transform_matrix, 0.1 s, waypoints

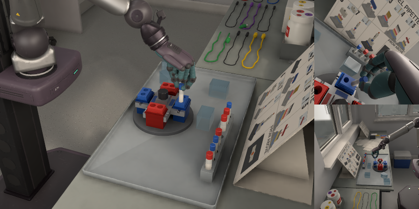R 583 -19 144, 4 -2 -100, 100 2 4, 7, tips 16 35 124, 24 58 125, 6 56 126, -10 43 56, -22 42 51. Base. Camera 882 -968 778, -30 76 -58, 93 36 -1
matrix: -0.020 0.999 0.040 0.583 1.000 0.021 -0.021 -0.019 -0.021 0.039 -0.999 0.144; gripper: 0.007; thumb: 0.016 0.035 0.124; index: 0.024 0.058 0.125; middle: 0.006 0.056 0.126; ring: -0.010 0.043 0.056; little: -0.022 0.042 0.051
base: 0.000 0.000 0.000

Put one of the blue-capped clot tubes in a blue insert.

matrix: -0.012 0.999 0.039 0.583 1.000 0.013 -0.016 -0.019 -0.016 0.039 -0.999 0.113; gripper: 0.000; thumb: 0.015 0.043 0.122; index: 0.023 0.055 0.124; middle: 0.006 0.051 0.124; ring: -0.010 0.044 0.056; little: -0.021 0.041 0.052
base: 0.000 0.001 0.000
